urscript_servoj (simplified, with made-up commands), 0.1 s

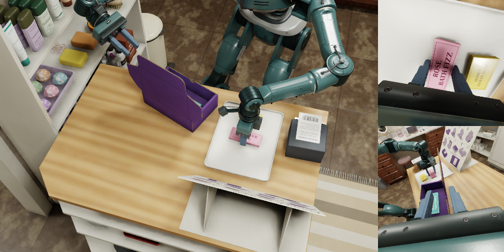R joints 87 24 -56 39 -54 90 -71, 626 -120 1091, -1 91 -42, 100 2 1, 35. L joints 76 47 -78 82 -100 89 -38, 530 290 836, 1 0 -100, -95 -31 0, 46. Torso joints 324. Base. Camera 1245 690 2051, -42 -39 -82, -63 77 -4
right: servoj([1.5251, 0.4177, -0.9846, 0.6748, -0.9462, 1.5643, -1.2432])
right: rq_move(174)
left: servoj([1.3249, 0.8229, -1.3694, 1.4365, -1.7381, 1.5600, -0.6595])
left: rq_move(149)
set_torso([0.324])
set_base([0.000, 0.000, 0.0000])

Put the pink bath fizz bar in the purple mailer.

left: servoj([1.3284, 0.8238, -1.3679, 1.4388, -1.7364, 1.5644, -0.6584])
left: rq_move(168)
set_base([0.000, 0.000, -0.0003])
